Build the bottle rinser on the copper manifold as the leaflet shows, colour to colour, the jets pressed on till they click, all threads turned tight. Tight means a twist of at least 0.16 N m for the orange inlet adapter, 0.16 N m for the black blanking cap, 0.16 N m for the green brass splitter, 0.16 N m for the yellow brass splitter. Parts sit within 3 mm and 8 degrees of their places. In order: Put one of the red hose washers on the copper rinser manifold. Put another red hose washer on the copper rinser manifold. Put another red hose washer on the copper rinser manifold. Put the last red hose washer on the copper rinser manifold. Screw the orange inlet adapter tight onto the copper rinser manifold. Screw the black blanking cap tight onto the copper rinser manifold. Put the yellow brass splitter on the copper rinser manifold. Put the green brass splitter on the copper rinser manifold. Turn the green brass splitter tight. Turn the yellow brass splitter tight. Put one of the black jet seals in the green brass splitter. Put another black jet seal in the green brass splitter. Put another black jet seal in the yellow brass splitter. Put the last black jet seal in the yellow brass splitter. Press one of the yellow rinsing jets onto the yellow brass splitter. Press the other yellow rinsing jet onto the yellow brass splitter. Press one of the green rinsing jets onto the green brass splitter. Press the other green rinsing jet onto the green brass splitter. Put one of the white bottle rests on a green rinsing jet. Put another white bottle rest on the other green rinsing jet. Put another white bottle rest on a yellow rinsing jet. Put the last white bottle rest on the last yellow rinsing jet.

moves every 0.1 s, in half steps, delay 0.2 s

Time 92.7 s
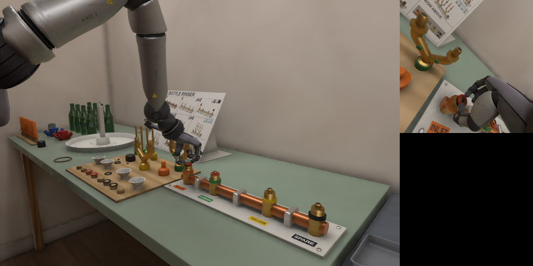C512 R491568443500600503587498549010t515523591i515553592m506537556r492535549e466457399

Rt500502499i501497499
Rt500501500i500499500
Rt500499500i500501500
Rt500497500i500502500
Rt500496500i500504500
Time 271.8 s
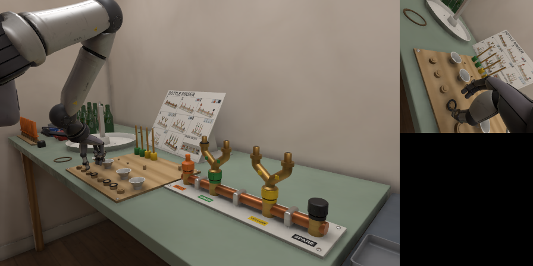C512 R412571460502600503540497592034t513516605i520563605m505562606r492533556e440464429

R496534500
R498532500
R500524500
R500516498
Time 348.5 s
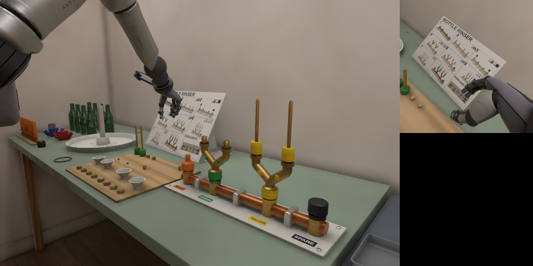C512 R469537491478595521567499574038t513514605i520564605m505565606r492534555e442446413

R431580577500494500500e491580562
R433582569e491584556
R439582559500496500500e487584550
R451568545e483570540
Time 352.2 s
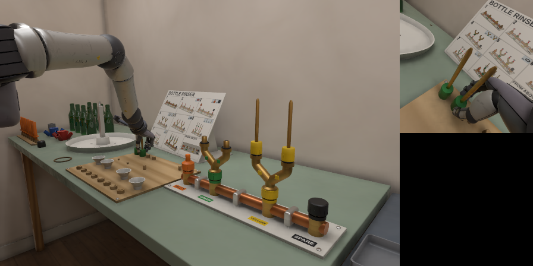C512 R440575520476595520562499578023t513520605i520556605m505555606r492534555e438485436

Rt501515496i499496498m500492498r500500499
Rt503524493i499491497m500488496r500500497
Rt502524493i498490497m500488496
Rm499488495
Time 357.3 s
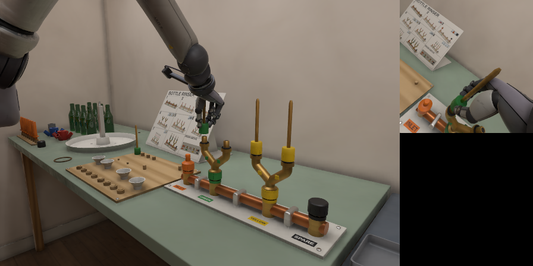C512 R503534431481596522572498570019t513523604i520554605m504554605r492536547e454441370

R500528500
R500524500
R498520502
R498518504
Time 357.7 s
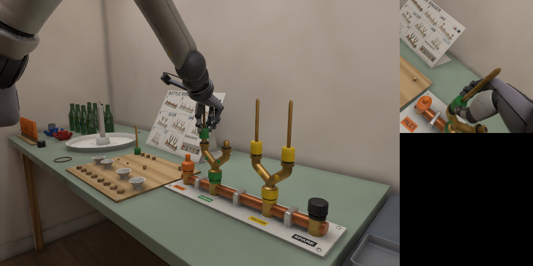C512 R503538431484597520572497570019t513523604i520554605m504554605r492536547e457444368

R496522502
R496526502
R498526502
R498524502
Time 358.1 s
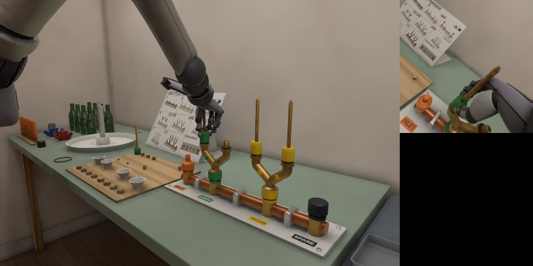C512 R503540431485597521572496570019t513523604i520554605m504553605r492536547e460447366

Rt503530487m500485494
hold
R498512500
R498502500
R498494500
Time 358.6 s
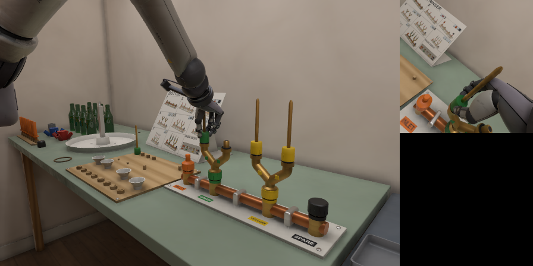C512 R503541431485597521572495570019t514522604i520553604m505553604r492536547e460448365

R498490500
R498490500
hold
hold
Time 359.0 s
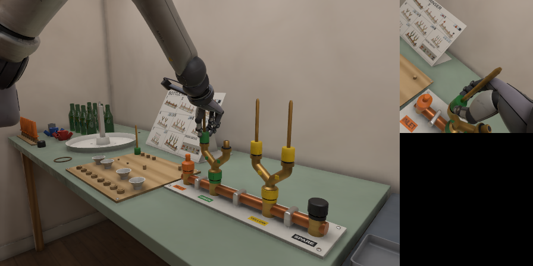C512 R503540431484597520572497570019t514522604i520554605m505553605r492536547e459446366

Rt502524492i499490497m500488495
Rt500508498i500497499m500496498
Rt500499500i500501500m500501500
Rt500498500i499502500m500502500
Rt500498500i499503500m500503500
Rt500497500i500504500m500504500
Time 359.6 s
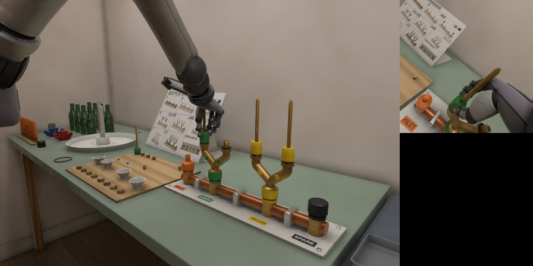C512 R503540431484597521572497570021t513520605i520555605m505554605r492536547e459446367

Rt500493499i500508500m500510499r500499504
Rt499495500m500508500r500498505
Rr500498506
Rr500499505
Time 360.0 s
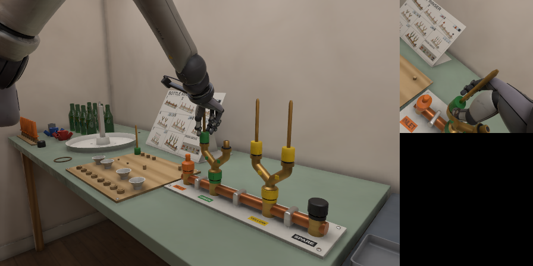C512 R503539431484597521572497570030t513517604i520560605m505559605r492536548e458445367

hold
Rr500500502
hold
hold
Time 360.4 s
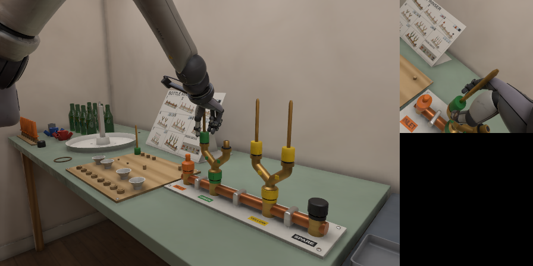C512 R503539431484597520572497570038t513513604i520564605m505564605r492534555e458445367

hold
Re504506490
Re506510482
Re506512480
Re506510482
Re504508484
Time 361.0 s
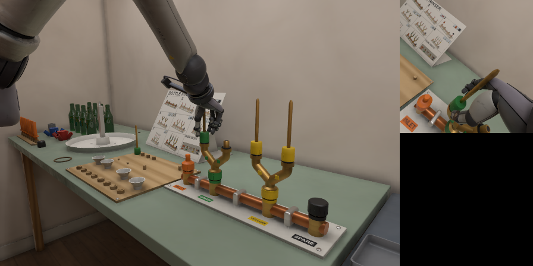C512 R503539431484597520572497570038t513513605i520564605m505564605r492534555e459446366

hold
Re504508488
Re504510486
hold
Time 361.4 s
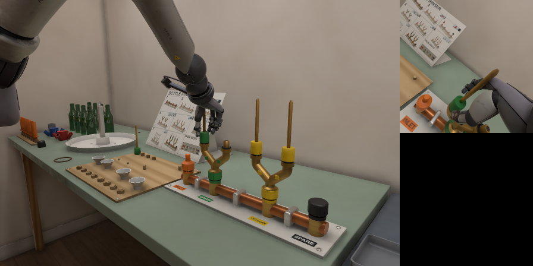C512 R503539431484597521572497570038t513513605i520564605m505564605r492534555e460447363

Re504510488
hold
Re504510486
Re504512484
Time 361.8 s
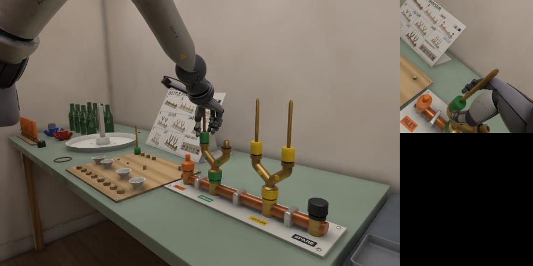C512 R503539431484597521572497570038t513513605i520564605m505564605r492534555e460449361

Re504514482
Re506514482
Re506516480
Re508522474
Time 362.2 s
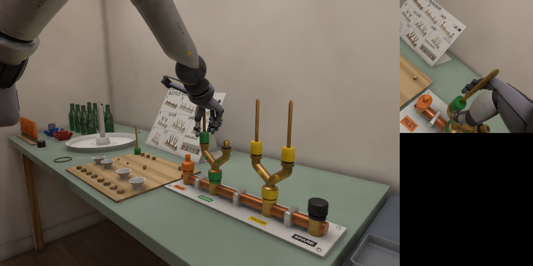C512 R503539431484597521572497570038t513513605i520564605m505564605r492534555e461451358

R500494498e507526466
R506484492e503526460
R514470484e497526454
R520456478e493528448
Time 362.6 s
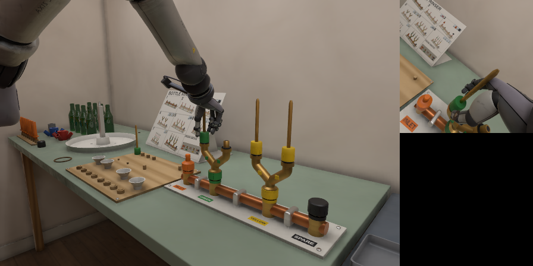C512 R503539431484597521572497570038t513513605i520564605m505564605r492534555e462454354

R526444472
R531436468
R522430472e487524454
R502422488498496502500e499568444
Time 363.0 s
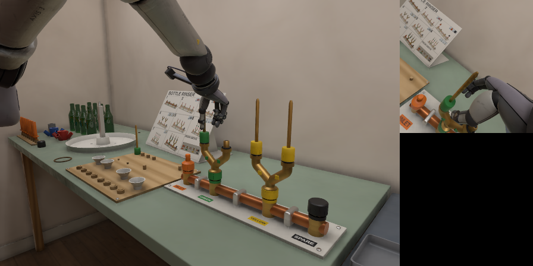C512 R507532427484597521572497570038t513513605i520564605m505565605r492534555e461458345

R476422512e511594452
R453434539500500500500e516568480
R435452565e514508516
R423470589500498500500e511454546
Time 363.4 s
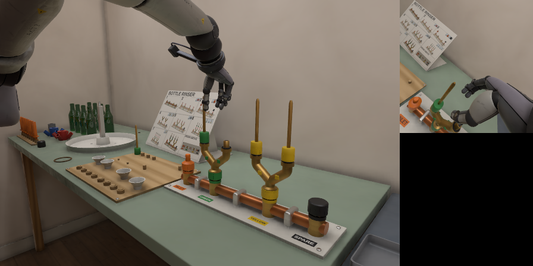C512 R508519425483596520570498571038t513513605i520564605m505565605r492534555e460469336

R420484601e509432564
R424496607500496502500e509426582
R428504607502496502500e507432592
R430512609502496502500e502440602
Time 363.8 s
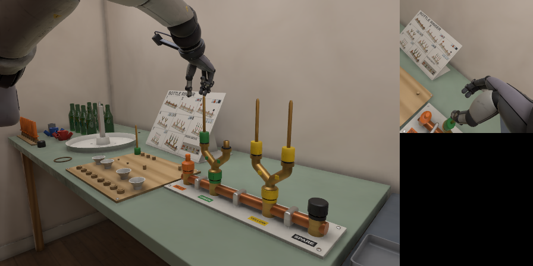C512 R496512438483597520570497571038t513513605i520564605m505565605r492534555e462465342

R434518609502496502500e500450608
R436524609502496502500e496462614
R438528607502496502500e494472616
R438534607502496502500e490482618
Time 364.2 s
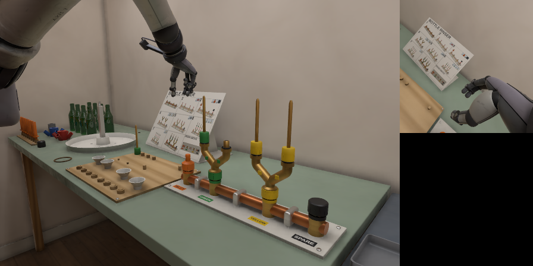C512 R484514457482596520569498573038t513513605i520564605m505565605r492534555e463453360

R440540605502496502500e486492618
R440546603502496502500e482504616
R442552599502496500500e480514614
R442556597502496500500
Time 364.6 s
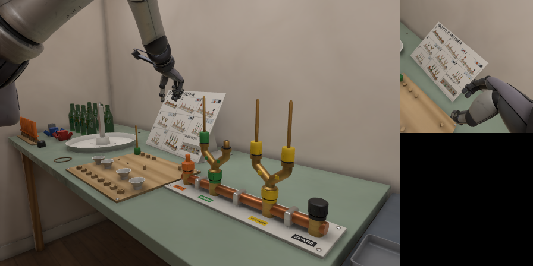C512 R473520477480596520567499574038t513513605i520564605m505565605r492534555e462449381

R443560593502496500500
R441566589502496502500
R441572585
R443578581502498502500
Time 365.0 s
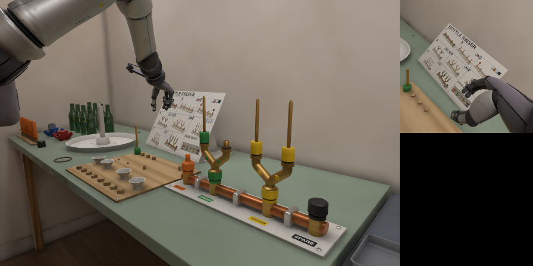C512 R463530494478596519565499576038t513513605i520564605m505565605r492534555e458453402

R443582575502496500500e469570584
R443584571
R443586565502498500500
R445584557502498500500e467584559
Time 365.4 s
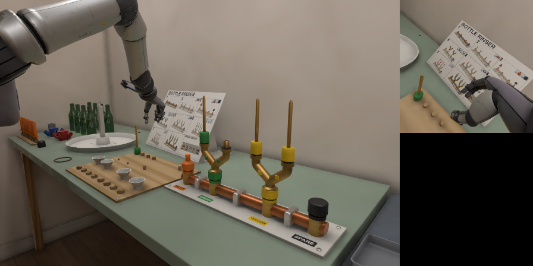C512 R452544509477595519563500577038t513513605i520564605m505565605r492534555e452463419

R453576545e473580546
R463560533
R476540522
R486520510
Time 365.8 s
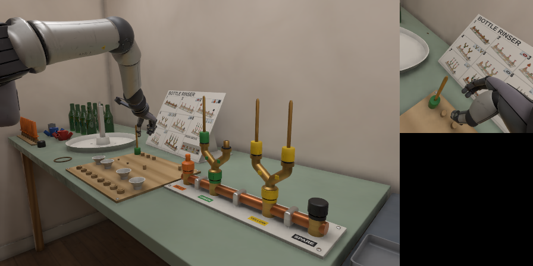C512 R442560520476595519562500578038t513513605i520564605m505565605r492534555e446477430

hold
hold
hold
hold
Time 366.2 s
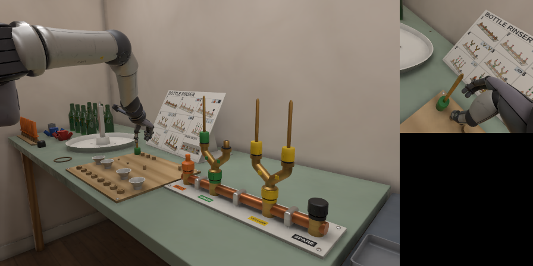C512 R439565523476595520562500578038t513513605i520564605m505565605r492534555e443483433

R500498500
R502498498
hold
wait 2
R490510504
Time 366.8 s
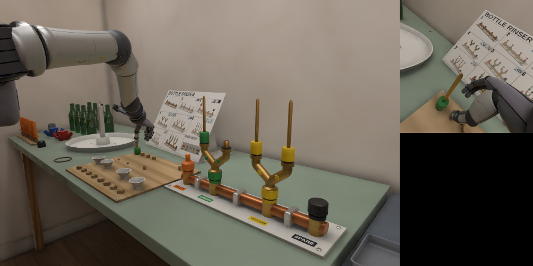C512 R439565523476595520562499578038t513513605i520564605m505565605r492534555e444483433

R482522508
R472538516
R472544520
R472542520
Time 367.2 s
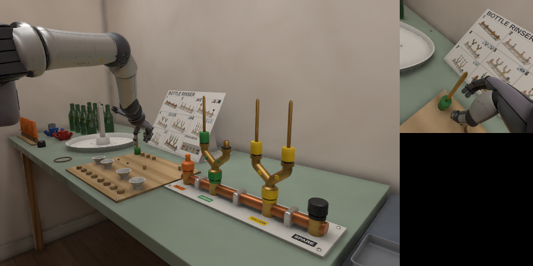C512 R438568523476595520562499578038t513513605i520564605m505565605r492534555e443484434

R478532516500500500500
R486518508
hold
hold
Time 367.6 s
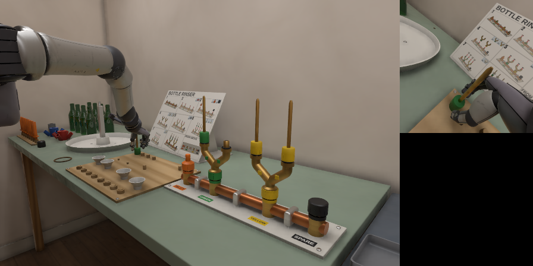C512 R433575527476595519562500578038t513513605i520564605m505565605r492534555e438492437

R500498500
hold
hold
Rt500505500i500497500m500496500
Ri500496500m500495500
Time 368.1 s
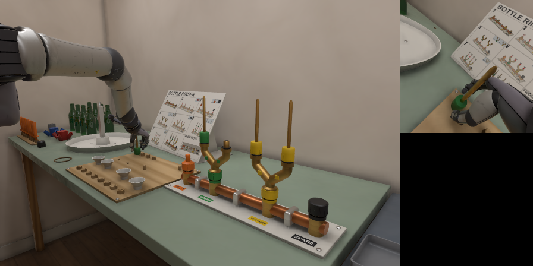C512 R433575527476595519562500578038t513513605i520564605m505565605r492534555e437493437

Rt500505500i500496500m500495500
Rt500505500i500496500m500495500
Rt500504500i500496500m500495500
Rt500504500i500496500m500495500
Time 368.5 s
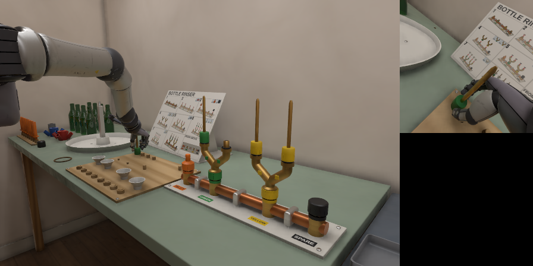C512 R433575527476595519562500578029t513518605i519560605m505560605r492534555e437493437

Rt500505500i500496500m500495500
Rt500500499i500496501m500500499
Rt500506499i500499500m500497499
Rt501518494i499493497m500491496r500500498
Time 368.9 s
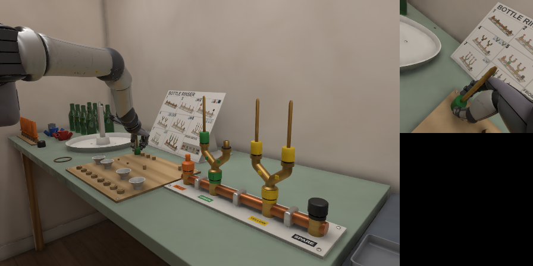C512 R433575527476595519562500578023t513521605i520556605m505556606r492534555e437493437

Rt503528490i499489496m499487495
Rt502522493i499491497m499489496r500500497
Ri499490497
Rr500500498
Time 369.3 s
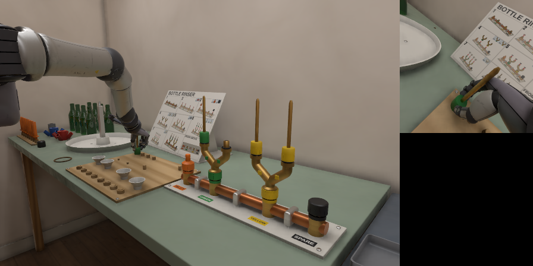C512 R433575527476595519562500578019t513523604i520556605m505555605r492534553e437493437

Rr500500498
hold
Rr500500498
hold
Ri498490497r500501498
R498488500
R498474500
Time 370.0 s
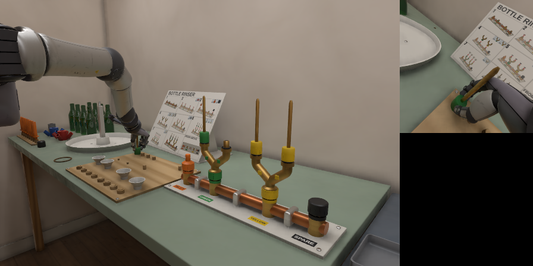C512 R433575527476595519562500578019t513523604i520556605m505555605r492534549e437493437

R500456500
R500442498r500501499
R510426498500502500500
R524414496500506500500
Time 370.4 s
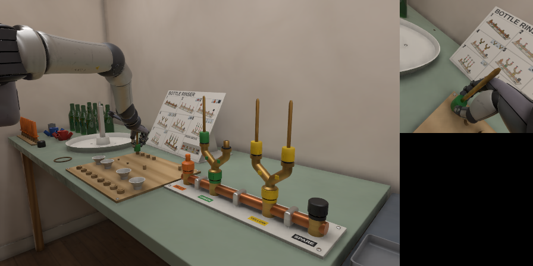C512 R433570527476595520562500578020t513523604i520556605m505555605r492535548e438490437

R550408493500510500500e534448473
R572408489500512500500
R592416479500514500500
R600424472500516500500
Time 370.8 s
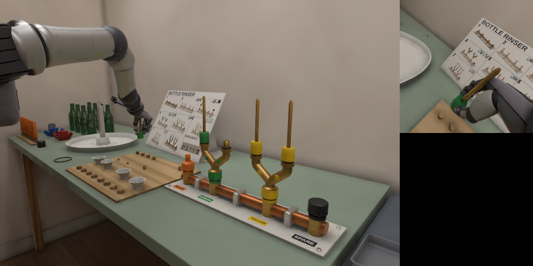C512 R439556527477595521565499576020t513523604i520556605m505555605r492536547e441480434

R605432462500518500500
R607436454500518500500
R605442446500520500500e545466443
R601444438500520498500e543466439
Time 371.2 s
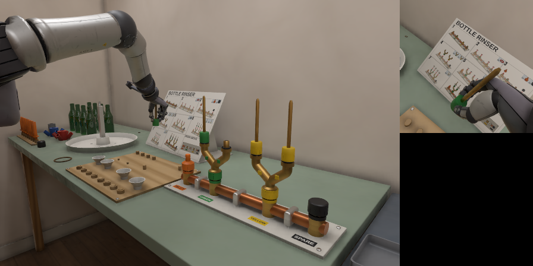C512 R457542521479595523573499569020t513523604i520556605m505555605r492536547e449473426

R595448427498522498500e539464435
R591448421500522498500e535462433
R587452415500524500500e531462428
R583454409500524500500e527462424
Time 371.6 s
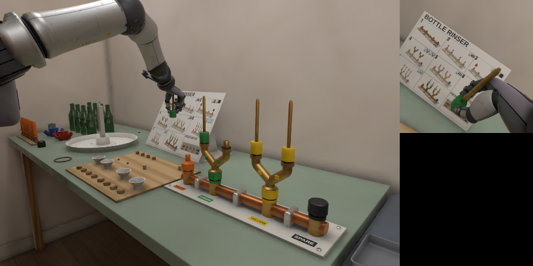C512 R476533510483595525581499559020t513523604i520556605m505555605r492536547e457466416

R578456403498524500500e523464422
R572458399498524500500e519466418
R566460395500524500500t502523492i498488496m500488495r500501499e515468414
R562462393500524498500t503526490i498486495m500486494e511472412
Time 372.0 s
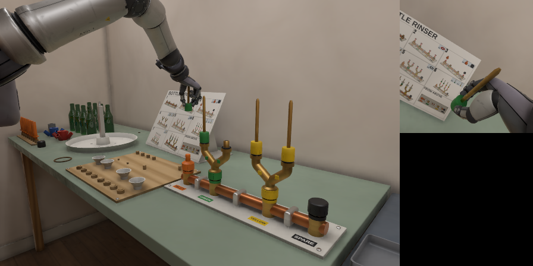C512 R491525494487595528589499546020t513523604i520556605m505555605r492536547e462459402

R556464387500524498500t502523492i499488496m500488495e507476408
R552468385498524500500t502521493i499489497e503480406
R546472381498524500500t502523491i499488496e502486404
R540476379498524500500t503526490i498487496m500487494e498492402
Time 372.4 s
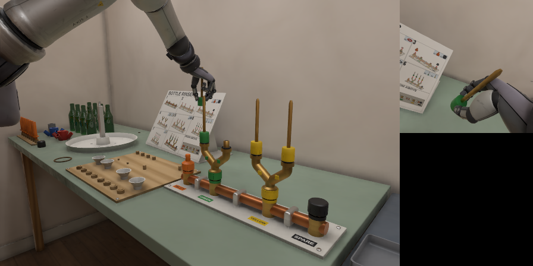C512 R503518474492595530595498532019t513523604i520555605m505555605r492537546e464454386

R536482377498522500500t503529488i498486495m500485493e496500398
R532488374500522500500
R528496372498520498500
R522508372498518498500
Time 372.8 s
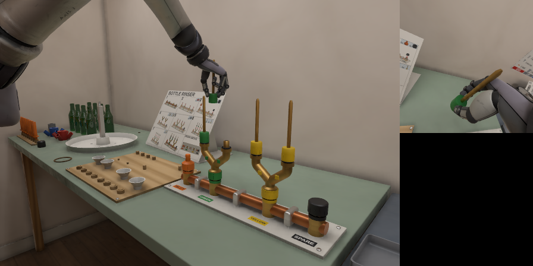C512 R511514452496595530598498518019t513523604i520555605m506555605r492537546e464452368

R516524376498518500500e488548394
R512542382498516500500e488562400
R508566404498514500500e493568420
R503582428498512500500
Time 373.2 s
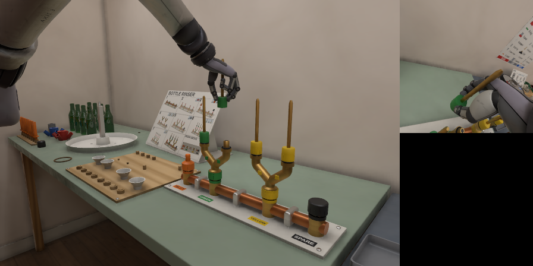C512 R515517429500595531600498507019t513523604i520555605m506555605r492537546e462457349

R499580458500510500500
R498564480t503526490i498487496m498486494
R498536494500504500500t502520493i498490497m499489496
hold
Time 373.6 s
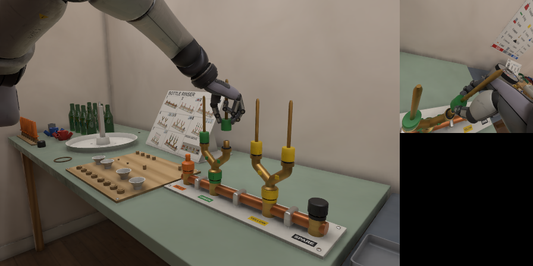C512 R516530417502595531600498500019t513523604i520555605m506555605r492537546e461468337

R498502500
hold
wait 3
R498498502
R498498504
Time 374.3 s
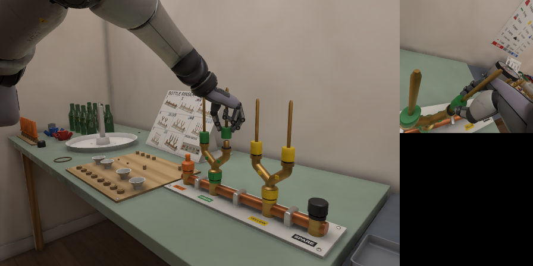C512 R516534416502595530600498498020t513523604i519555605m506555605r492537546e462470337

hold
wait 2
R500500502492500500500
R500506504486500500500
R498516504486500500500
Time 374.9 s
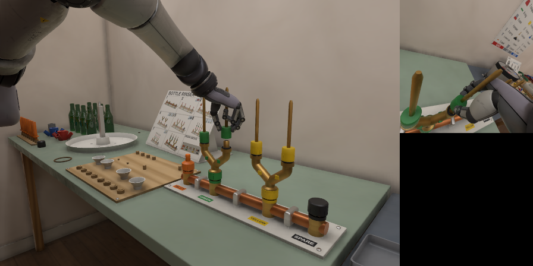C512 R516534416502595530600498498020t513523604i519555605m506555605r492537546e462470337

R498526504
R498526502
R500522500
R498520502
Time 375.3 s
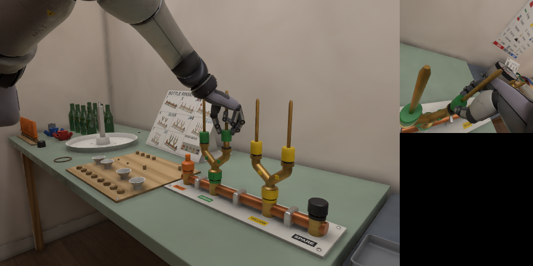C512 R516536417502597524600498499020t513523604i519555605m506555605r492537546e463467342

R498520502
R498522502
R498528502t503523492i499488496m499488495
Rt503526490i499487495m499486494
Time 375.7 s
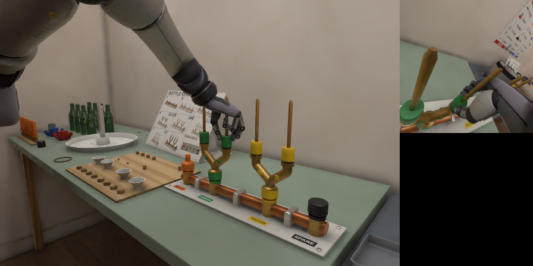C512 R516540417503597524600497499020t513523604i519555605m506555605r492537546e464468343

Rt503529488i499487496m499485494
R498524502
R498522502
R498514502
R498504502
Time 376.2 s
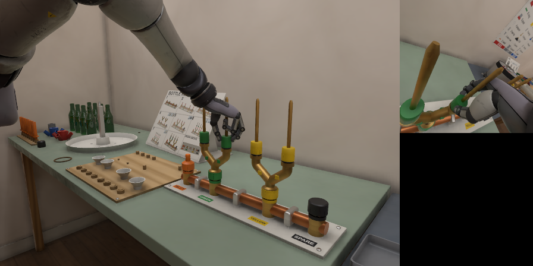C512 R516540417504597524600496499019t513523604i520555605m506554605r492537546e464468343

R498496500
R498490500
hold
Rt503526490i498488497m498486494
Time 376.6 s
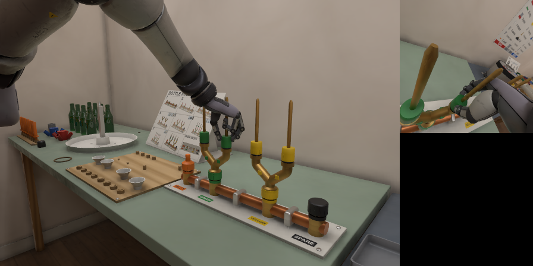C512 R516540416503597524600498498019t513523604i521555605m506555605r492537546e464468343

R498492502t503528488i498488496m498486493
Rt503529487i497487495m498485492
Rm499485493
Rt502523492i498490497m500489495
Rt501508498i500497499m501496499
Rt501499500i501501500m501501500
Rt501498500i501502500m500502500
